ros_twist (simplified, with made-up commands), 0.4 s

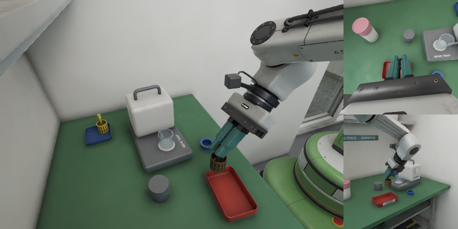R 708 58 142, 66 10 -74, 14 -99 0, 10. Base. Camera 885 316 466, -21 -77 -60, -95 30 -5

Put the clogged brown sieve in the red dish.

twist: {linear: {x: -0.045, y: 0.081, z: -0.071}, angular: {x: 0.01, y: -0.02, z: 0.24}}
gripper: {position: 0.000}
cmd_vel: {linear: {x: 0.000, y: 0.000}, angular: {z: 0.000}}
